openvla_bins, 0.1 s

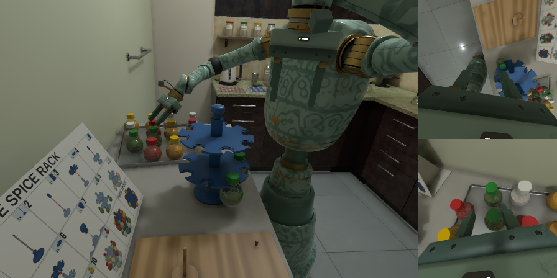R -231 -79 1030, -63 77 -14, -60 -36 71, 56. L 163 -81 471, -5 90 43, -93 -20 31, 60. Base. Camera 510, 4 -90 -42

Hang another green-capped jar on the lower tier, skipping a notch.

127 128 129 128 129 128 129 128 128 128 128 128 128 140 128 128 128
